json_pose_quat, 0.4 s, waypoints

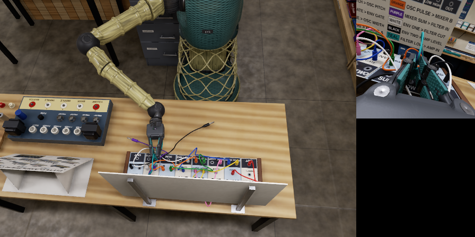R 942 -213 937, 100 10 -2, 10 -100 -1, 12. Base. Camera 1381 21 2160, -46 -10 -88, -9 99 -7
{"arm": {"position": [0.942, -0.213, 0.937], "rotation": [0.036, -0.714, -0.032, -0.698], "gripper": 0.012}, "base": [0.000, 0.000, 0.000]}

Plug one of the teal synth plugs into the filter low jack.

{"arm": {"position": [0.942, -0.213, 0.929], "rotation": [0.035, -0.718, -0.033, -0.695], "gripper": 0.000}}
